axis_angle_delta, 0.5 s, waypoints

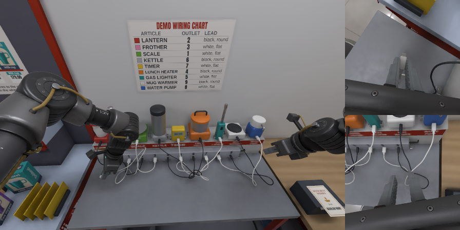R 499 -408 246, 50 12 -86, 24 -97 0, 23. L 512 271 117, -15 48 -86, 95 30 0, 12. Base. Head -3 36. Camera 139 -6 694, 81 -4 -59, -5 -100 0

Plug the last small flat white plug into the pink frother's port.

right position: -0.1 0.1 0.1
left position: 3.9 -1.0 2.8; rotation: 0.03 -0.01 -1.00 40.4; gripper: 0.3
base: 0.0 0.0 0.0
